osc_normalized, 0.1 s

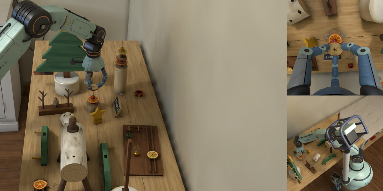R 423 387 131, 1 1 -100, 56 83 1, 35, tips 0 -24 145, 23 12 145, -22 13 145. Base. Camera 312 -1148 1147, 18 80 -57, 98 -16 8

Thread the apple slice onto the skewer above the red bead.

[0.000, 0.000, -0.041, 0.000, 0.000, 0.000, 0.71, 0.000, 0.000, 0.000, 0.000, 0.000, 0.000, 0.000, 0.000, 0.000, 0.000, 0.000, 0.000]
